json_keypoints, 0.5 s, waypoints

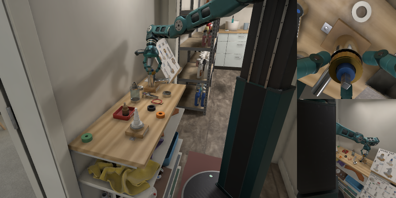R 234 -512 1032, 0 0 -100, -65 -76 0, 52, tips 0 -34 153, 30 17 152, -30 17 152. Base. Camera 756 523 1381, -39 -82 -43, -90 44 -3
{"arm": {"points": [234.4, -511.4, 1152.1, 257.8, -484.2, 1032.0, 211.1, -539.3, 1032.2], "thumb": [0.0, -34.5, 152.7], "index": [30.0, 17.3, 152.3], "middle": [-29.6, 17.1, 152.3]}, "base": [0.0, 0.0, 0.000]}

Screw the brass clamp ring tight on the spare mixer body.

{"arm": {"points": [233.8, -511.2, 1151.5, 254.3, -488.0, 1031.5, 213.5, -535.1, 1031.6], "thumb": [0.0, -29.9, 152.7], "index": [26.0, 15.3, 152.3], "middle": [-25.6, 15.1, 152.3]}}
